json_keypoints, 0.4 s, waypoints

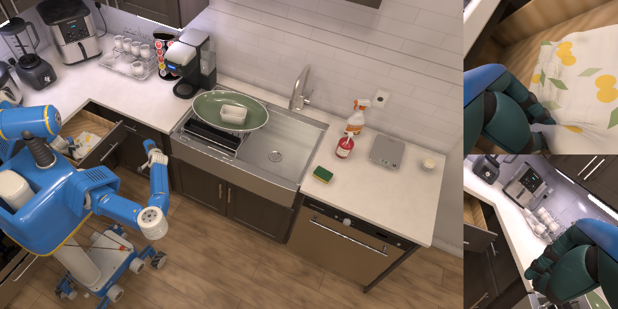R 419 -196 1121, 25 34 -91, 54 73 42, 0, tips 10 44 120, 23 46 124, 3 52 126. L 346 407 793, 0 0 -100, -68 -73 0, 1, tips 0 -29 122, 20 -39 121, 3 -50 127. Base. Camera -277 -1059 2468, 53 30 -79, 52 -85 3
{"right": {"points": [389.4, -236.8, 1229.8, 414.0, -203.1, 1116.9, 424.7, -188.4, 1125.3], "thumb": [9.7, 44.0, 120.2], "index": [22.6, 46.2, 124.4], "middle": [2.6, 51.6, 126.4]}, "left": {"points": [345.4, 407.1, 913.2, 338.6, 399.1, 793.2, 352.6, 414.3, 793.1], "thumb": [-0.4, -29.0, 122.3], "index": [19.9, -38.9, 121.0], "middle": [3.1, -50.3, 127.0]}, "base": [0.0, 0.0, 0.000]}

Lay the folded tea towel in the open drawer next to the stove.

{"right": {"points": [389.4, -237.3, 1229.9, 413.9, -203.7, 1116.9, 424.6, -189.1, 1125.4], "thumb": [8.4, 42.8, 120.5], "index": [23.0, 46.7, 124.2], "middle": [3.8, 50.3, 125.4]}, "left": {"points": [338.4, 407.4, 901.2, 331.4, 399.8, 781.2, 345.4, 414.1, 781.1], "thumb": [18.5, -69.4, 105.9], "index": [18.0, -23.6, 110.9], "middle": [5.9, -33.2, 117.1]}, "base": [0.1, 0.1, 0.000]}
